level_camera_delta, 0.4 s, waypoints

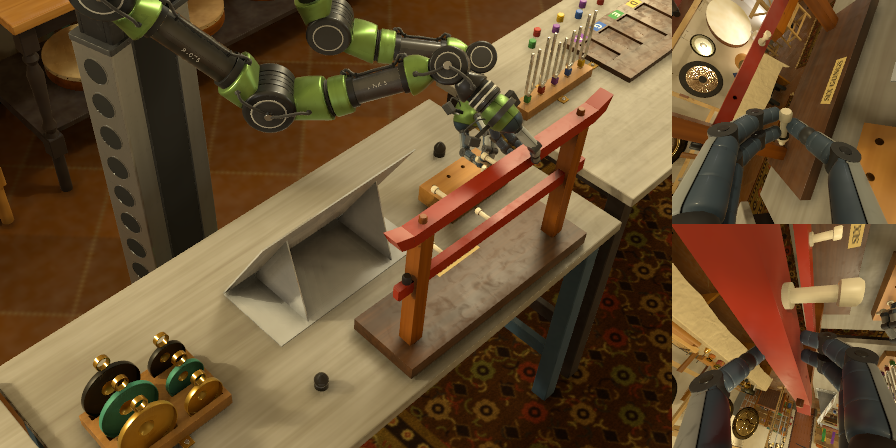R 375 1220 1352, 54 84 -1, -51 34 79, 33, tips 0 -25 145, 12 25 146, -12 25 146. L 335 1406 1541, 18 32 -93, -56 81 17, 5, tips 0 11 145, 12 -12 147, -12 -9 147. Base. Camera 1587, 1 72 69, 100 -1 0

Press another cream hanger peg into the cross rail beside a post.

R500500500500500500485t500509497i500492498m500492498 L513481475534552461495t500490496i500509496m500508497 B500500500
